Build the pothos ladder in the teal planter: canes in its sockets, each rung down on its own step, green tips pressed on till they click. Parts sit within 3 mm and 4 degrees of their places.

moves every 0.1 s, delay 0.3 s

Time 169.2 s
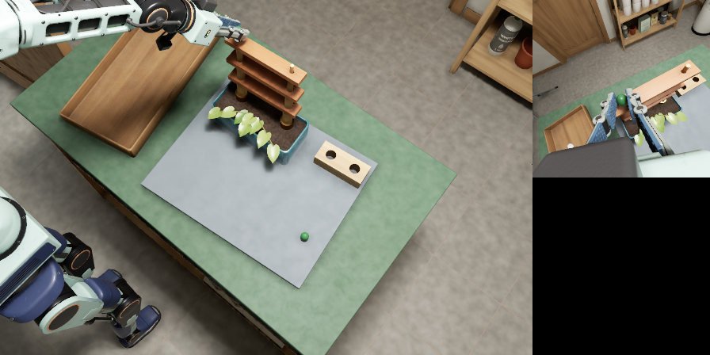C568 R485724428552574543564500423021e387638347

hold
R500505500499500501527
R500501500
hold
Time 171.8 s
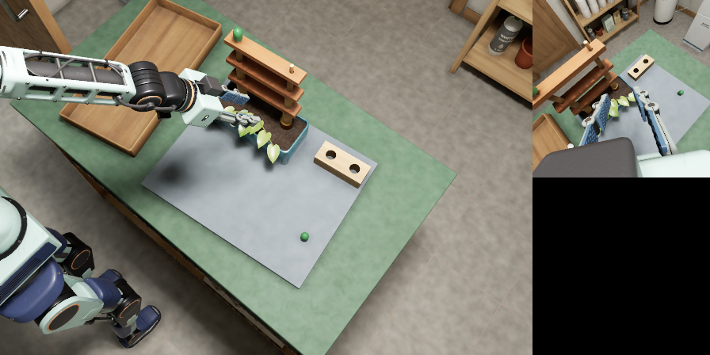C568 R493739379560575526539500408048e387635335

R523537468500508499500
R522537466500508499500
R522537466500507499500
R522537466500507499500
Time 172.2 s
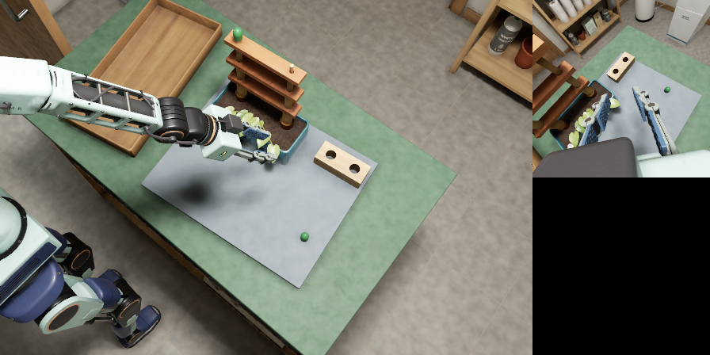C568 R504756365563576517526500403048e401642337

R521537467500507499500
R520537467500506500500
R520536466500505500500
R520535467500504500500
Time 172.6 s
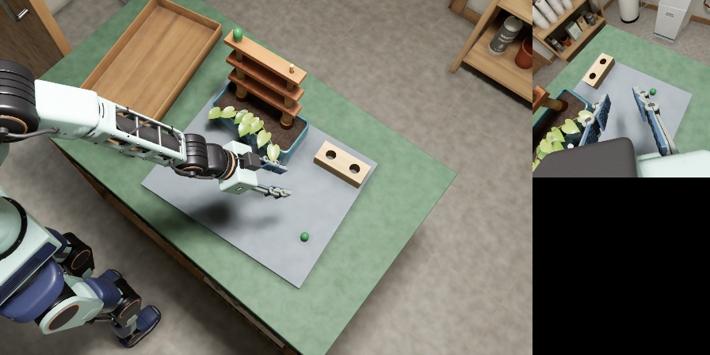C568 R513772350565575510515500401048e415652334

R517533472500503500500
R512527480
R508519488
R503509496
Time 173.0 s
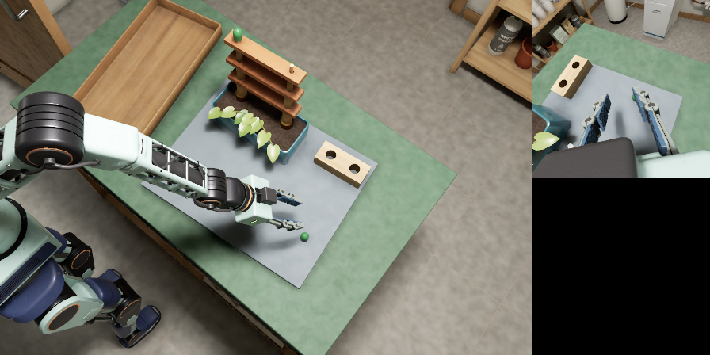C568 R522788336566575505508500400048e427664327

hold
hold
R500500500
R501502500
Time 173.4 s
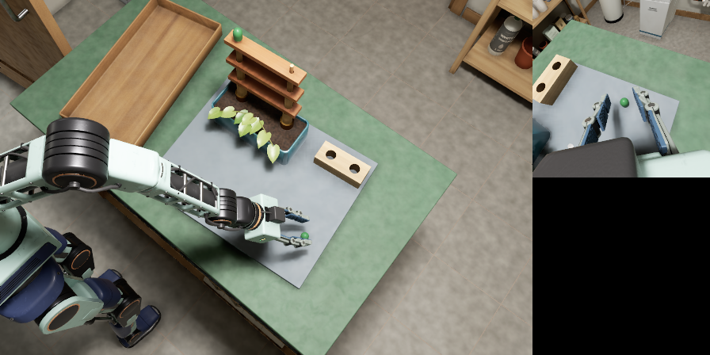C568 R525795332566575505507500400048e430669324

R501510500
R502518501
R504524501
R505526501
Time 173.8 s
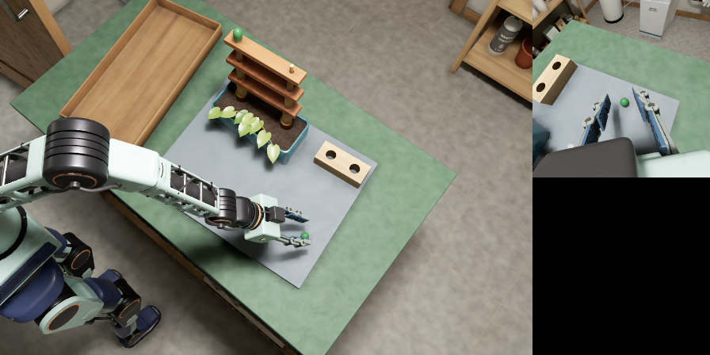C568 R525795332566575505507500400048e431670325

R503522500
R502515500
R501508500
hold
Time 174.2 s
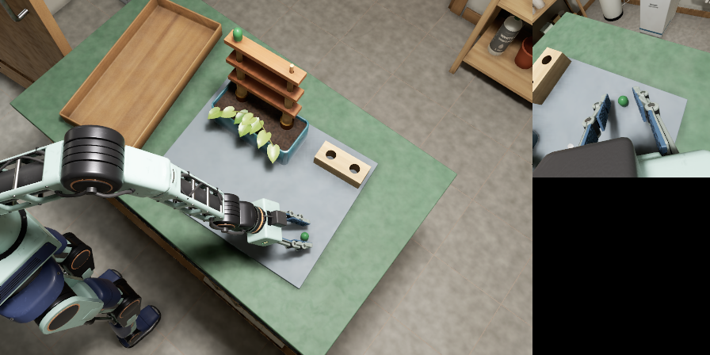C568 R527806332566575505507500400048e436678325

hold
R500499500500500500460
R500500500500500500460
R500500500500500500460
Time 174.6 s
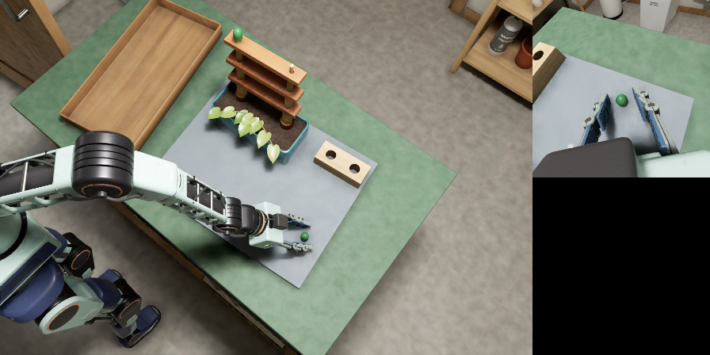C568 R527809332566575505507500400048e437680325

R500500500500500500460
hold
hold
hold
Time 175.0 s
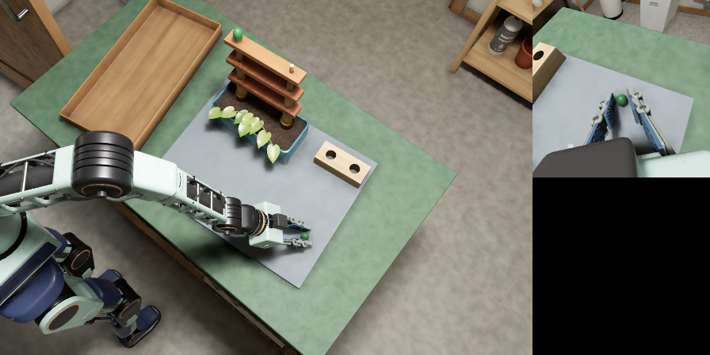C568 R527809332566575505507500400021e437680325

hold
R500488500
R500474501
R500461506
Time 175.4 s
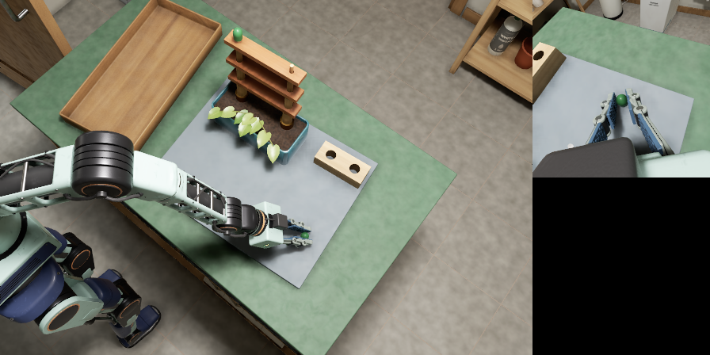C568 R527808332566575505507500400021e437680325

R499457512500499500500
R500454518500497500500
R499454521500496500500
R500453522500496500500
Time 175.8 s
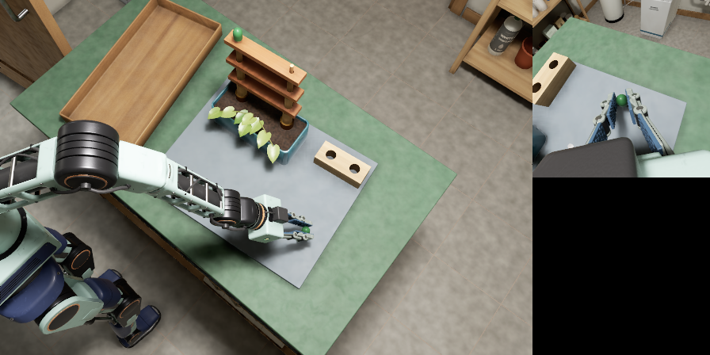C568 R527794335566575505508500400021e431669327

R500453521500496501500
R500452520500496501500
R500451519500496501500
R500453521500495500500
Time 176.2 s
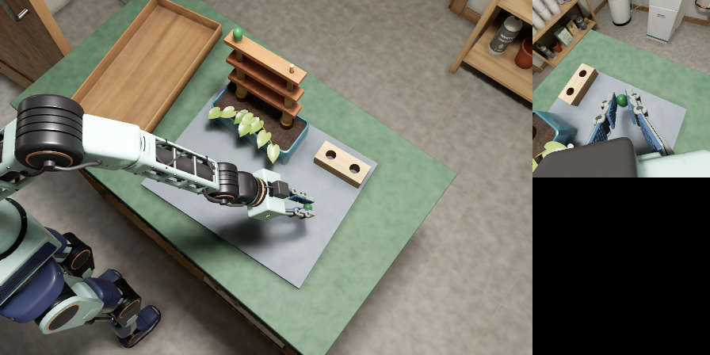C568 R527773344566575509514500401021e421657329

R499454523500495500500
R498455526500494500500
R497456529500493500500
R495461532500492500500
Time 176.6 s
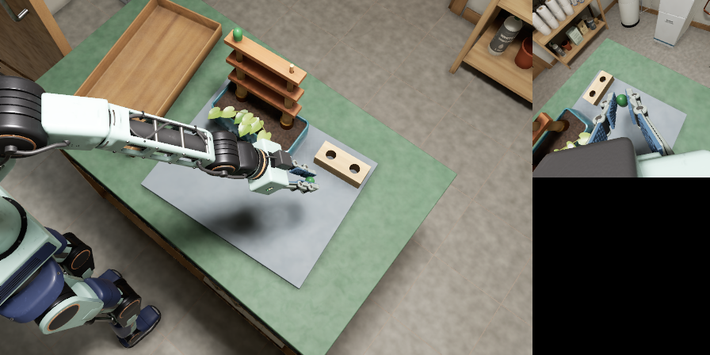C568 R526753353564575513520500402021e411648330

R493464536500490500500
R493467539500489500500
R492470541500489500500
R491474544501489500500
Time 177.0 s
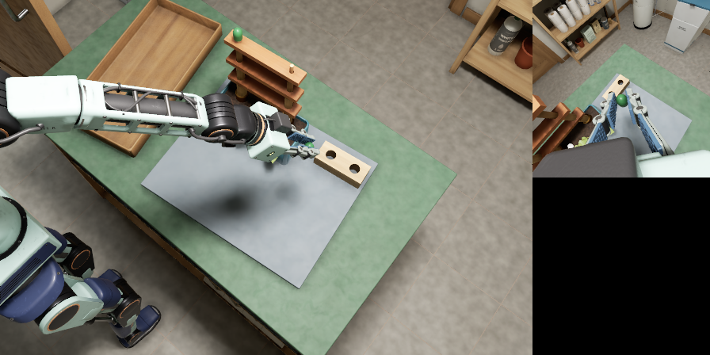C568 R524735367562575521532500405021e405643330

R490476546501490500500
R490477546501491500500
R490480545500492499500
R490484542500493499500
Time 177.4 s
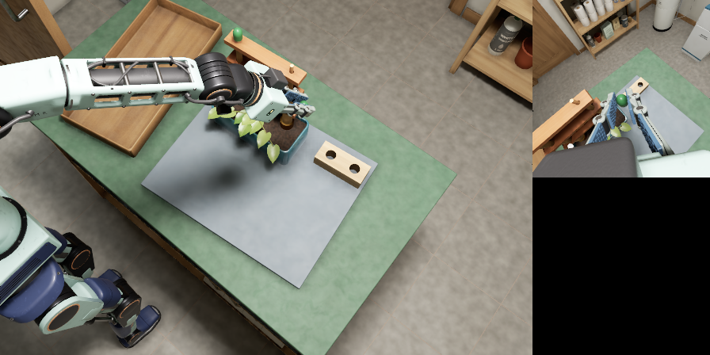C568 R520723386558575531547500412021e403642332

R492489536500495500500
R495498523501497500500
R498506510
R499506502
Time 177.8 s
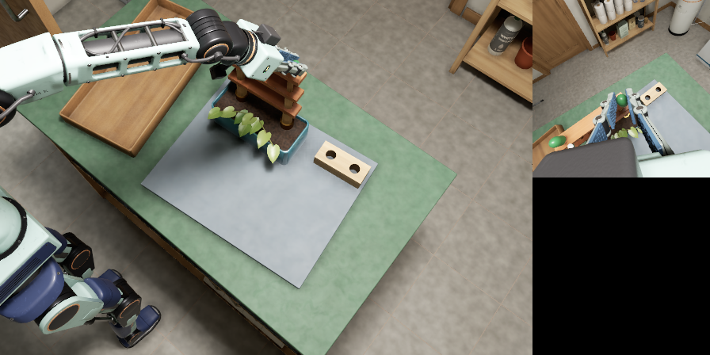C568 R516715405555575536556500417021e403643337

hold
R500500500
hold
R501501500
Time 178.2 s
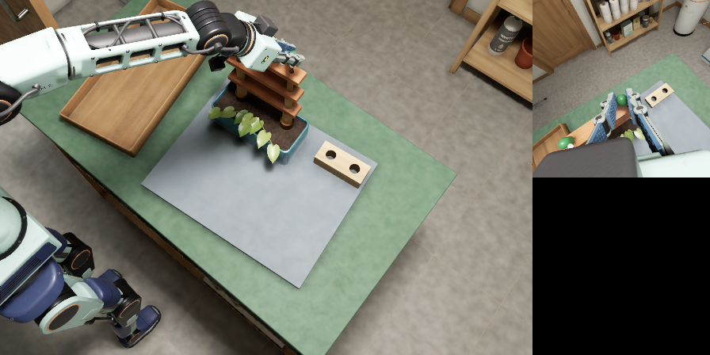C568 R515717406555575537556500417021e403644338

R500506500
R499510501
R499511501
R500509500
R500508500
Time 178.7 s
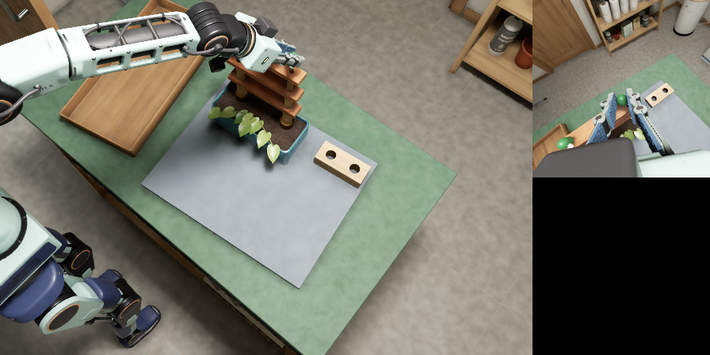C568 R516719406555575537556500417021e404644338

R500508500
R499510500
R499511500
R500512500
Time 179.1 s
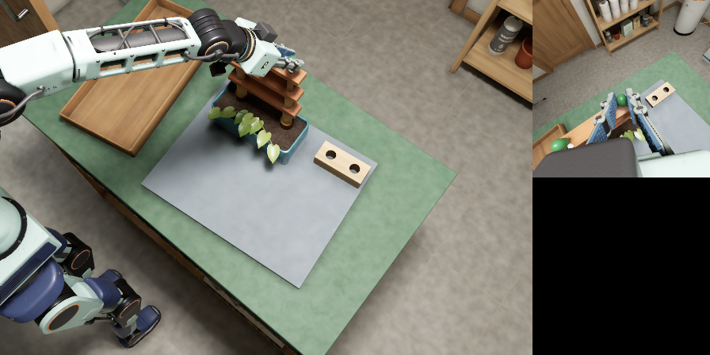C568 R516722407555575538556500417021e404645338

R500513499
R500513499
hold
hold
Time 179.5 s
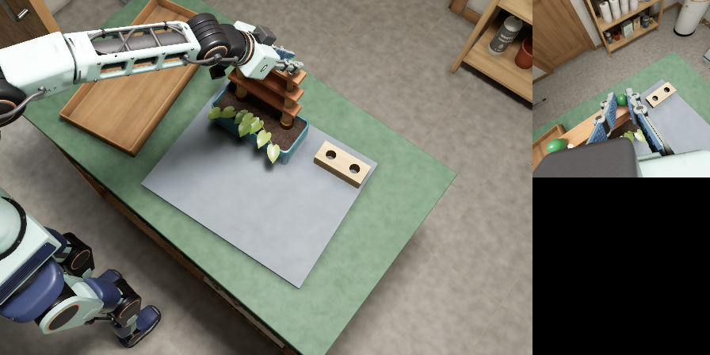C568 R516724407556574538556500417021e405645339

R499508500
R500508500499500501527
R500505500
R500500500
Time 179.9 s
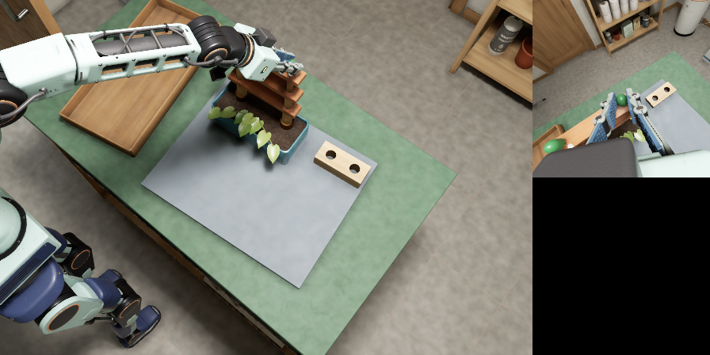C568 R515725406556574538556500417021e405645339

R500494500
hold
hold
hold
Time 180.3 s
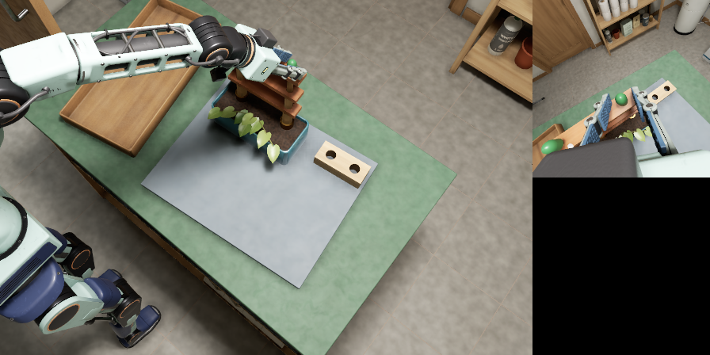C568 R515725406555575537556500417048e405645339

hold
R493489495
R485480490
R477475484
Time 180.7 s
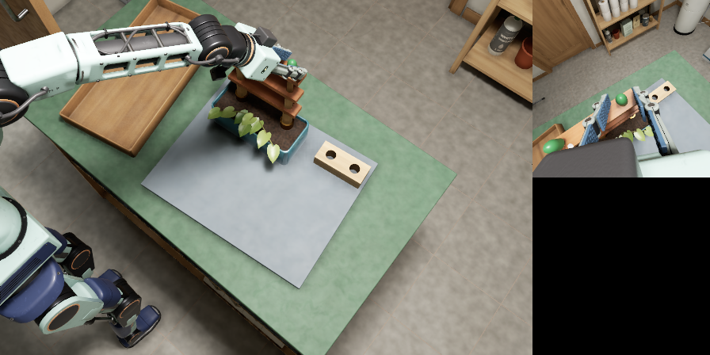C568 R515725406555575537556500417048e405645339

R473477481
R470480479500500501500
R468483478
R472486481
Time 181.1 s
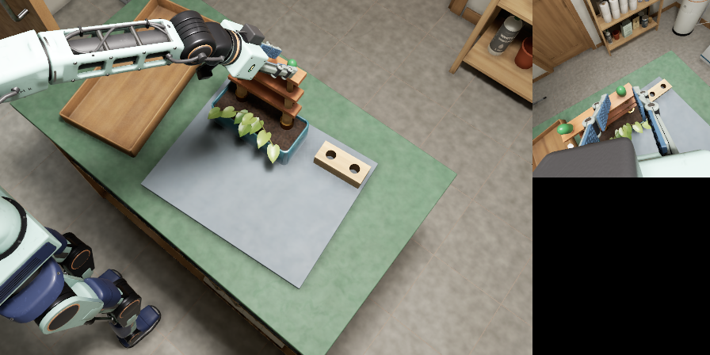C568 R505715399555574537556500417048e395638333

R481491486
R491496494
hold
R500501500
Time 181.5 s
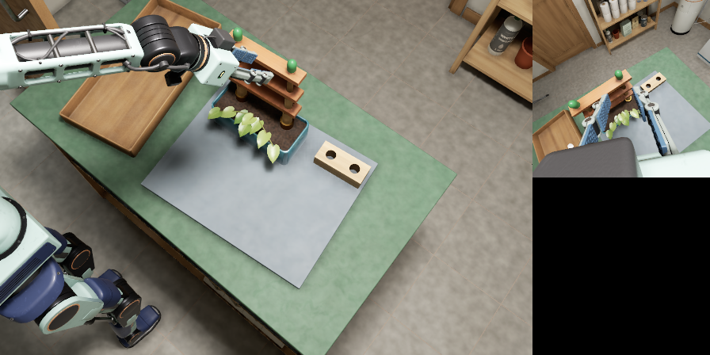C568 R495710392555574538556500417048e382632328

hold
hold
hold
hold
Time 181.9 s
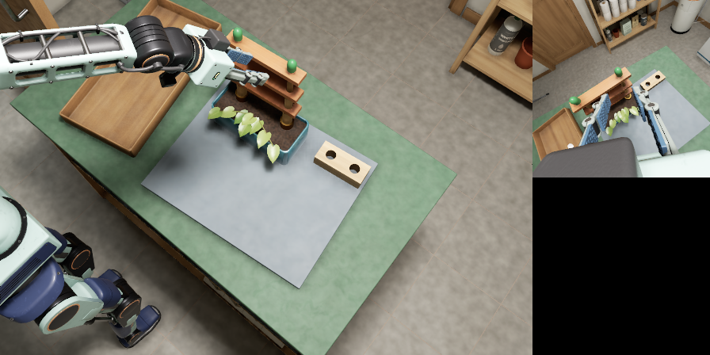C568 R494709392555575537556500417048e381632327

hold
hold
hold
hold
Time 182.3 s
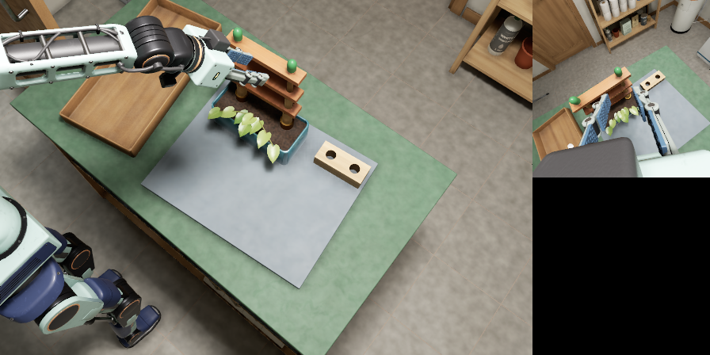C568 R494710392555575537556500417048e381632327

hold
hold
hold
hold
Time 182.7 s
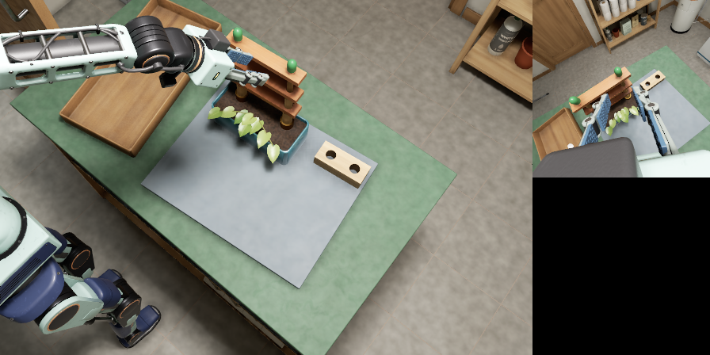C568 R494710392555575537556500417048e381632327

done
